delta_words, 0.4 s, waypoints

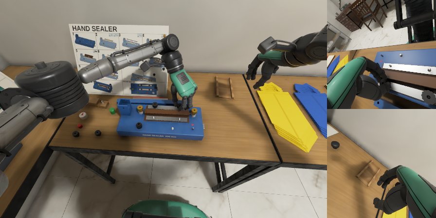R 311 322 374, 0 100 1, 5 -1 100, 31, tips 15 24 124, 23 69 125, 6 70 125, -10 40 66, -21 39 60. L 59 422 351, 0 100 1, -60 -1 80, 9, tips 24 -36 123, 24 -59 124, 6 -60 124, -9 -40 58, -21 -40 53. Base. Head 4 43. Camera 496, -1 79 62, 100 1 0

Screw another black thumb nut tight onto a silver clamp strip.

R down 1 away 1 tipaway 0 open 1t500499500i500501500m500500500r500500499l500500500 L right 2 up 2 cw 9 close 9t485486494i499508497m500507497r499498498l500499498 B500500500
